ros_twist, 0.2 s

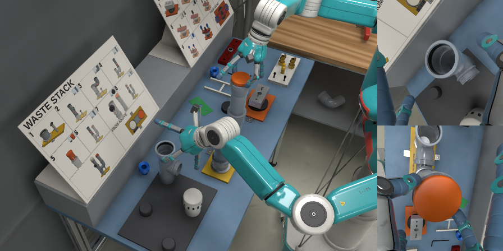R 528 13 330, 25 22 -94, 62 -78 -2, 56, tips 0 -38 123, 82 0 119, 0 31 123, -82 0 119. L 687 219 212, 66 -24 -71, -34 -94 1, 108, tips 0 61 123, 92 0 112, 0 -61 123, -96 0 108. Base. Camera 492 937 1149, 14 -64 -75, -98 -21 0

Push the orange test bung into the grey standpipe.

right_twist: {linear: {x: 0.000, y: 0.000, z: -0.002}, angular: {x: 0.02, y: 0.01, z: 0.00}}
right_gripper: {position: 0.070}
right_thumb: {thumb_x: 0.000, thumb_y: -0.025, thumb_z: 0.000}
right_index: {index_x: 0.031, index_y: 0.000, index_z: -0.021}
right_middle: {middle_x: 0.000, middle_y: 0.046, middle_z: -0.005}
right_ring: {ring_x: -0.031, ring_y: 0.000, ring_z: -0.021}
left_twist: {linear: {x: 0.000, y: 0.000, z: 0.000}, angular: {x: 0.00, y: 0.00, z: 0.00}}
left_gripper: {position: 0.109}
left_thumb: {thumb_x: 0.000, thumb_y: 0.000, thumb_z: 0.000}
left_index: {index_x: 0.000, index_y: 0.000, index_z: 0.000}
left_middle: {middle_x: 0.000, middle_y: 0.000, middle_z: 0.000}
left_ring: {ring_x: 0.000, ring_y: 0.000, ring_z: 0.000}
cmd_vel: {linear: {x: 0.000, y: 0.000}, angular: {z: 0.00}}
